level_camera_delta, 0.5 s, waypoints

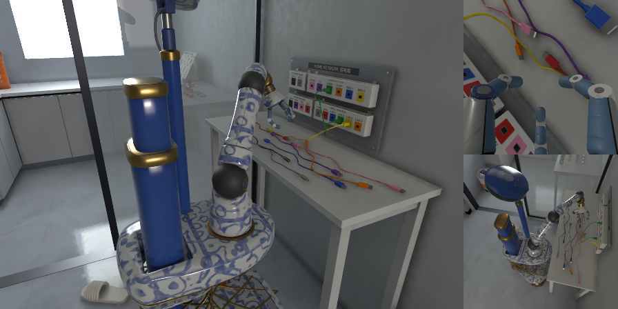R 245 371 1257, 49 83 -24, -41 47 78, 67, tips 0 -41 144, 36 21 144, -36 21 144. Base. Camera 443, 0 39 92, 100 1 0

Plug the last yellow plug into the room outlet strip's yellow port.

R485485525562541495503t500498502i502501502m498501502 B500500500
